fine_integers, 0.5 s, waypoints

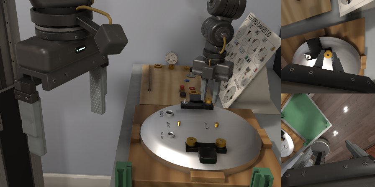R 502 -329 335, 0 0 -100, 0 -100 0, 110. L 492 300 109, 0 0 -100, 100 0 0, 25. Base. Camera 777 -625 567, -45 78 -43, 86 50 2
50227,-32899,33522,31415,-2,-12,11000,49187,30034,10880,-22177,-22208,12,2454,0,0,0

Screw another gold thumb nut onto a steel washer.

50166,-32922,33579,31418,-2,-10,11000,49314,29939,10861,-27549,-15025,4,1511,7,7,-12
